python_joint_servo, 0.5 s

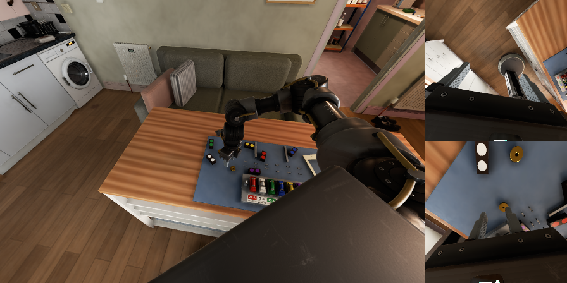R joints 76 45 -102 107 -72 -15 -53, 446 -308 95, -1 0 -100, 40 -92 0, 40. L joints -20 147 26 92 -79 51 122, 463 431 569, 0 0 -100, 0 -100 0, 110. Torso joints 867. Base. Head -29 50. Camera 117 -37 739, 57 -31 -76, -48 -88 0
right.servo_j([1.333, 0.783, -1.787, 1.869, -1.250, -0.266, -0.920])
right.gripper.move(0.040)
left.servo_j([-0.355, 2.567, 0.458, 1.609, -1.382, 0.899, 2.124])
left.gripper.move(0.110)
torso.move(0.867)
base.move(0.000, 0.000, 0.000)
head.move(-0.499, 0.870)

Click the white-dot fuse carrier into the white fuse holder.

right.servo_j([1.339, 0.552, -1.766, 1.472, -1.238, -0.166, -0.802])
left.servo_j([-0.354, 2.566, 0.459, 1.611, -1.383, 0.899, 2.126])
base.move(0.000, 0.000, 0.001)
